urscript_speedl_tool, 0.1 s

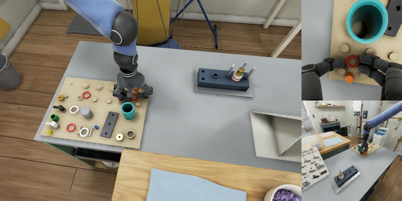R -90 687 399, 0 100 0, -100 0 4, 37, tips 0 -31 158, 15 29 160, -15 29 160. Base. Camera 704, -2 88 48, 100 2 0

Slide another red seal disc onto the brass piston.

speedl(in_tool([0.003, -0.002, 0.007, 0.00, 0.00, 0.00]), a=5)
rq_move(192)
set_thumb([0.000, 0.000, 0.000])
set_index([0.000, 0.000, 0.000])
set_middle([0.000, 0.000, 0.000])
set_base([0.000, 0.000, 0.00])
